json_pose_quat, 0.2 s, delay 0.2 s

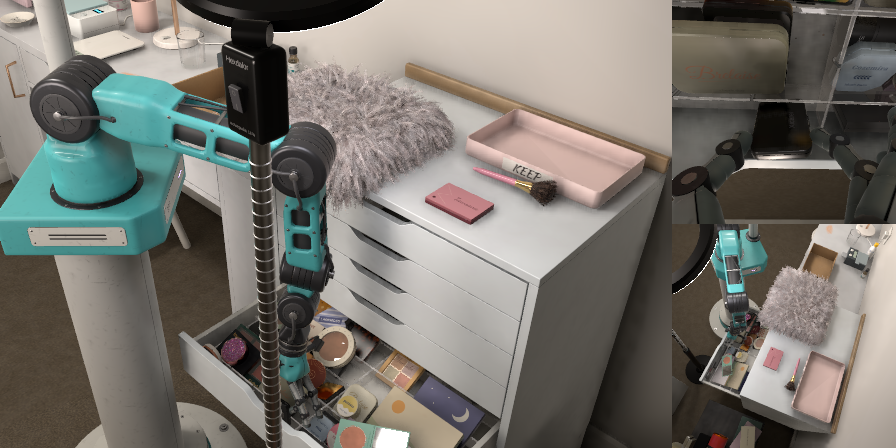R 345 -137 75, -16 -19 -97, 78 -63 -1, 45, tips 0 -33 122, 19 79 114, 0 27 123, -19 79 114. Camera 442 -1106 1193, 1 82 -58, 100 -1 0
{"arm": {"position": [0.345, -0.137, 0.075], "rotation": [0.050, 0.895, 0.427, -0.114], "gripper": 0.045, "thumb": [0.000, -0.033, 0.122], "index": [0.019, 0.079, 0.114], "middle": [0.000, 0.027, 0.123], "ring": [-0.019, 0.079, 0.114]}}

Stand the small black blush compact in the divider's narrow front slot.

{"arm": {"position": [0.345, -0.136, 0.056], "rotation": [0.051, 0.896, 0.427, -0.113], "gripper": 0.030, "thumb": [0.000, -0.030, 0.122], "middle": [0.000, 0.023, 0.122]}}
